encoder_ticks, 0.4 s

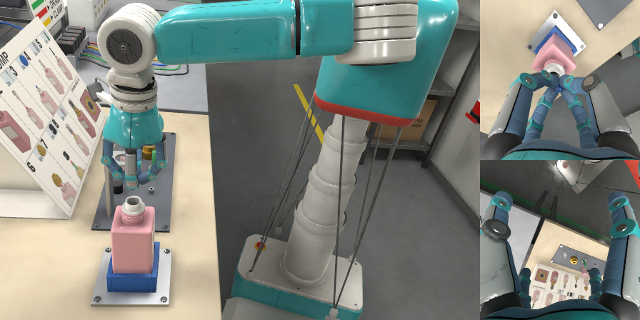R joints 103 26 -54 109 -70 104 -161, 281 -5 359, 0 0 -100, 0 100 0, 126, tips 0 -73 123, 72 0 123, 0 72 123, -72 0 123. L joints 59 105 -73 83 -71 77 -80, 357 651 209, 1 -1 -100, 32 -95 1, 6, tips 0 8 122, 10 0 120, 0 -11 122, -10 0 121. Torso joints 470. Base. Camera 136 1101 591, 12 -82 -56, -96 -24 14
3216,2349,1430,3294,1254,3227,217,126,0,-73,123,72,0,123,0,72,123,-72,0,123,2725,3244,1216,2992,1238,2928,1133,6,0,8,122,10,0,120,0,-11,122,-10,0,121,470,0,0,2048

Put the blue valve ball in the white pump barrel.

3216,2349,1430,3294,1254,3227,217,126,0,-73,123,72,0,123,0,72,123,-72,0,123,2699,3236,1204,2975,1241,2892,1112,0,0,1,118,3,1,117,0,-2,117,-2,1,117,470,0,0,2048
